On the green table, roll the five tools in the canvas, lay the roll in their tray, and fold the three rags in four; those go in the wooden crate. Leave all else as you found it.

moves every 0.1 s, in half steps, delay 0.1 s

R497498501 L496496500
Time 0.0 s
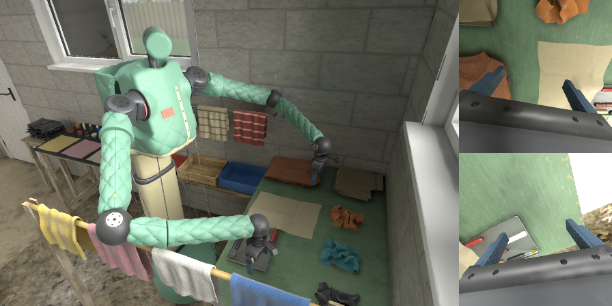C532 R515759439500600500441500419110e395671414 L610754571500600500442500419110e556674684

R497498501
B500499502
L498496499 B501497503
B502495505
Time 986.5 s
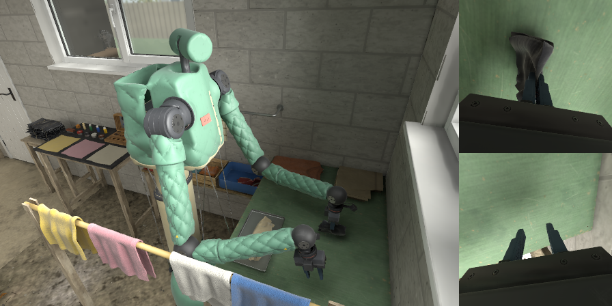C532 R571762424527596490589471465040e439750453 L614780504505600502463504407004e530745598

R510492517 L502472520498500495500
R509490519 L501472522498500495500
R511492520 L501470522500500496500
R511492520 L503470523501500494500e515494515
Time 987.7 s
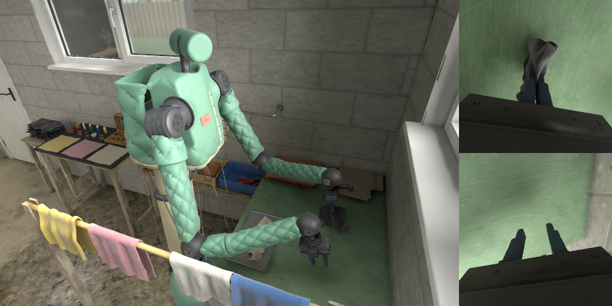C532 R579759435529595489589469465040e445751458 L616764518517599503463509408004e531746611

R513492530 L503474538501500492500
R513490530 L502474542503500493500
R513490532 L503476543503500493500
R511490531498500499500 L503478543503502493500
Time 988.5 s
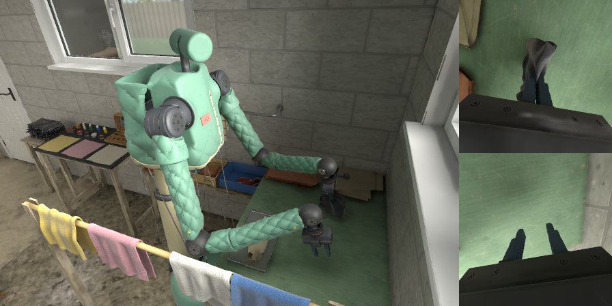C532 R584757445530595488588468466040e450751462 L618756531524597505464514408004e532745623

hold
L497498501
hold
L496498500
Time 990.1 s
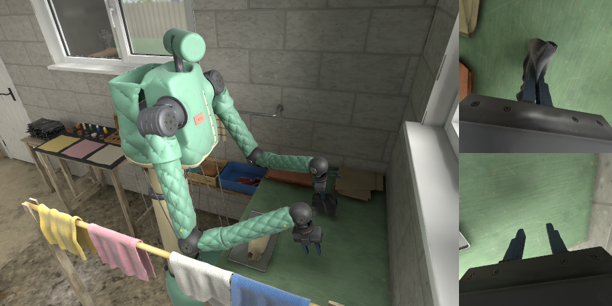C532 R573757449530595488588468466040e440751465 L607757535524597505464514408004e522746626

B448499500
B443499501
B437499501
B434499501
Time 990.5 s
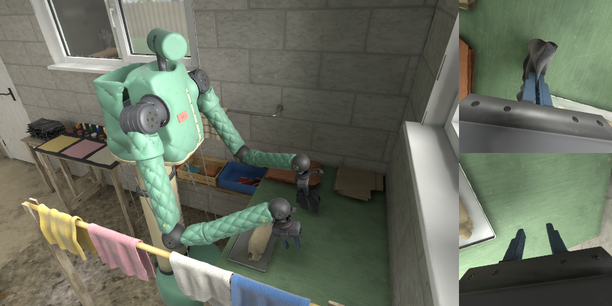C532 R552758457530595488588468466040e421751473 L586757543524597505464514408004e502746634

B431499501
B428499501
B425499501
L499498502 B424498501
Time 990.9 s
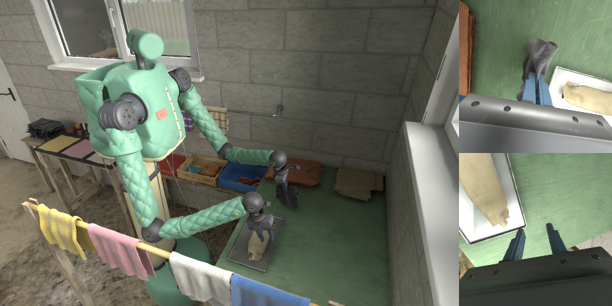C532 R525757468530595488588468466040e395751483 L559757554524597505464514408004e476746644

B424498501
B424499501
B427499501
B430499500
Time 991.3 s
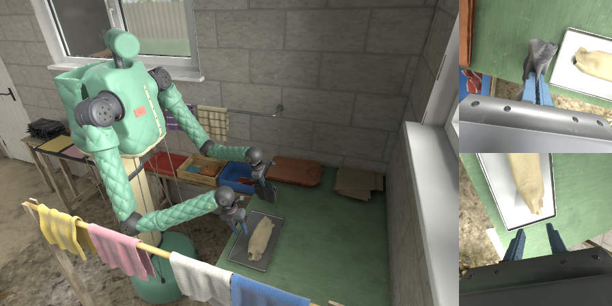C532 R496757479530595488588468466040e365751494 L529756565525597505464514408004e446746655

B434499500
B436499501
B442499501
B446499501
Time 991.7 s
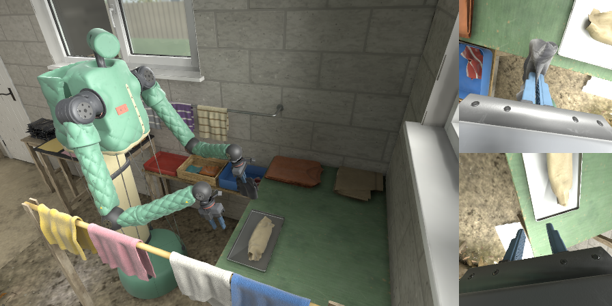C532 R471757489530595488589468467040e340751504 L504757575524597505465514408004e420746665

B452499500
B458499500
B465499500
B473499501
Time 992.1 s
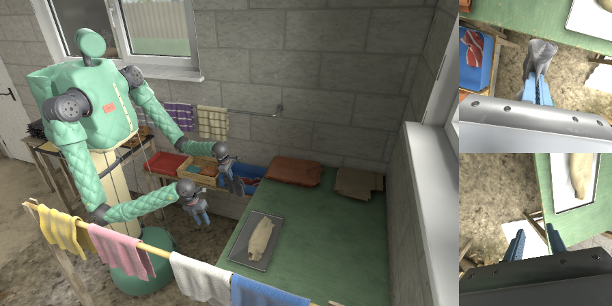C532 R451757496530595488589468467040e318751512 L484757582525597505465514408004e398745673

B481500501
B489500500
hold
hold
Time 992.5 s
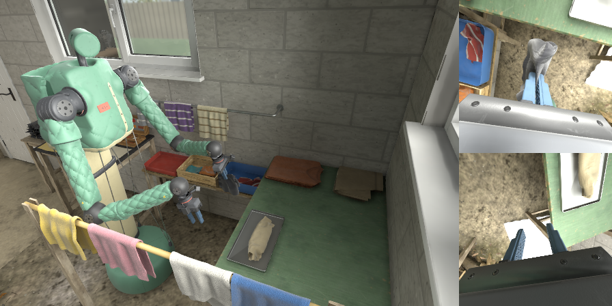C532 R446757498530595488589468467040e313751514 L479757584524597505465514408004e393745675

hold
hold
hold
hold
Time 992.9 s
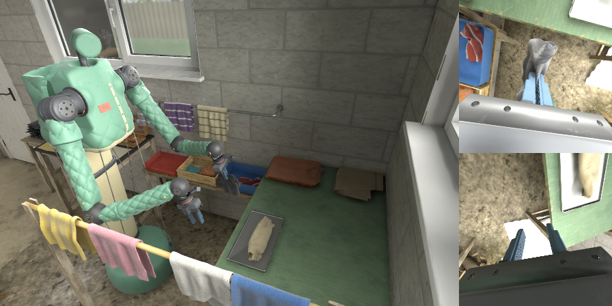C532 R447758498530595488589468467040e312751514 L480757584524597505465514407004e392746675

hold
hold
hold
hold
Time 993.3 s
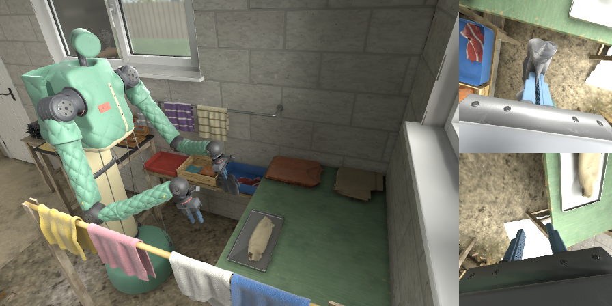C532 R446757498530595488589468467040e312751514 L479757584524597505465514407004e393746675

hold
L497496503
L494498504
L492504508e496502494
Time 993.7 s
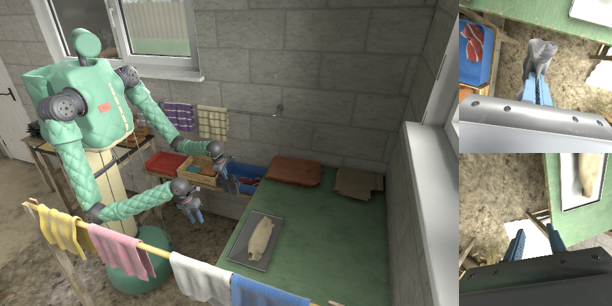C532 R447757498530595488589468467040e312751514 L479757584524597505465514407004e392746675

L489508510503500499500e488506493
L485514515504500500500e481510494
L481518520504502500500e476512496
L478522525504502500500e468514497
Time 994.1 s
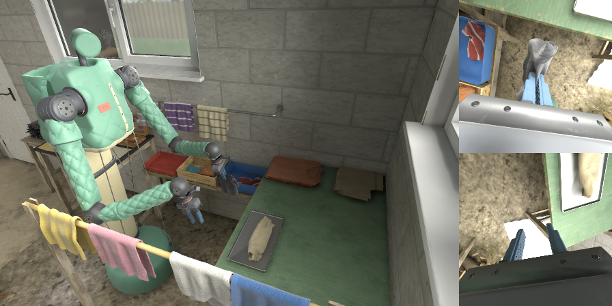C532 R447757498530595488589468467040e312751514 L477760587524597507464516408004e388748676

L474524530507500499500e461516499
L470528535507500499500e454518500
L467530540507500499500e449520502
L465532546510500498500e442520503
